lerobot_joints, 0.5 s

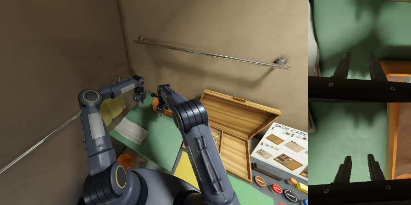R joints -47 67 -31 60 12 67 -50, 539 87 127, 0 -1 -100, 97 -26 0, 30. L joints 29 56 50 67 -61 80 -83, 598 279 124, 2 0 -100, 96 -26 2, 34. Torso joints 579. Base. Head 15 45. Camera 53 23 735, 68 18 -71, 26 -97 0
{"right_j1.pos": -46.5, "right_j2.pos": 67.1, "right_j3.pos": -30.9, "right_j4.pos": 60.4, "right_j5.pos": 11.7, "right_j6.pos": 67.3, "right_j7.pos": -49.8, "right_grip.pos": 27, "left_j1.pos": 29.3, "left_j2.pos": 56.3, "left_j3.pos": 50.0, "left_j4.pos": 67.3, "left_j5.pos": -61.3, "left_j6.pos": 79.6, "left_j7.pos": -82.9, "left_grip.pos": 31, "t1.pos": 579.3, "forward.pos": 0.0, "left.pos": 0.0, "turn_left.pos": 0.0, "pan.pos": 14.9, "tilt.pos": 45.1}

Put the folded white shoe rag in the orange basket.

{"right_j1.pos": -51.2, "right_j2.pos": 69.9, "right_j3.pos": -30.6, "right_j4.pos": 60.8, "right_j5.pos": 14.3, "right_j6.pos": 66.2, "right_j7.pos": -45.8, "right_grip.pos": 31, "left_j1.pos": 37.0, "left_j2.pos": 52.7, "left_j3.pos": 49.8, "left_j4.pos": 74.0, "left_j5.pos": -60.4, "left_j6.pos": 77.1, "left_j7.pos": -85.7, "left_grip.pos": 31, "t1.pos": 579.9, "forward.pos": -0.2, "left.pos": 0.0, "turn_left.pos": 0.0, "pan.pos": 15.1, "tilt.pos": 45.0}
